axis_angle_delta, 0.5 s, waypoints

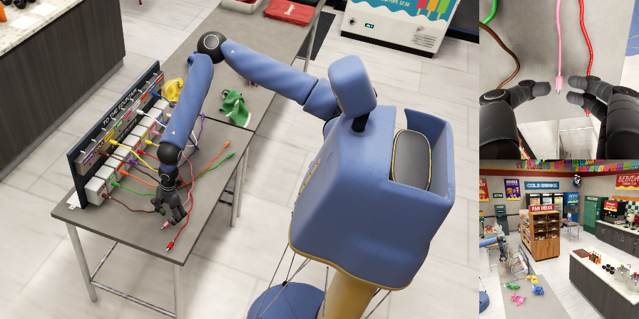R 672 57 49, 2 6 -100, -96 27 0, 25, tips 0 -25 159, 15 23 160, -15 23 160. Base. Camera 150 1082 1547, 16 -69 -71, -95 -30 8

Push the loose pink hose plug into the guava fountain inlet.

position: 0.1 0.1 -4.1; gripper: 2.5; thumb: 0.0 0.1 0.0; index: 0.0 0.0 0.0; middle: 0.0 0.0 0.0
base: 0.0 0.0 0.0
